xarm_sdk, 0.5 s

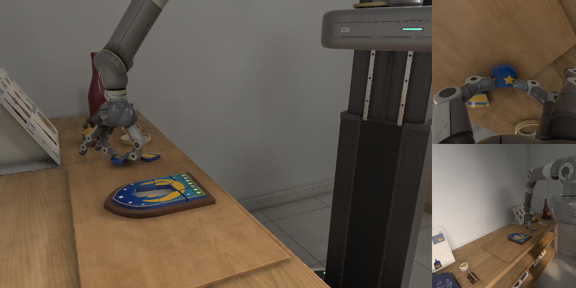R 375 -594 27, 1 -2 -100, 32 -95 3, 35, tips 0 -31 158, 30 120 161, 0 28 160, -30 116 165. Camera 904 282 387, -70 -64 -31, -68 74 -1
arm.set_servo_cartesian([374.5, -593.5, 27.4, 178.5, 0.0, 18.6])
arm.set_gripper_position(194)
arm.move_thumb(0.0, -30.6, 157.9)
arm.move_index(30.3, 120.2, 160.8)
arm.move_middle(0.0, 27.5, 160.0)
arm.move_ring(-30.3, 115.5, 164.8)

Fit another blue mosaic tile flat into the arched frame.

arm.set_servo_cartesian([386.8, -562.1, 63.8, 178.4, 0.0, 22.0])
arm.set_gripper_position(112)
arm.move_thumb(0.0, -26.3, 156.3)
arm.move_index(30.3, 119.9, 161.0)
arm.move_middle(0.0, 20.1, 157.3)
arm.move_ring(-30.3, 120.0, 160.9)
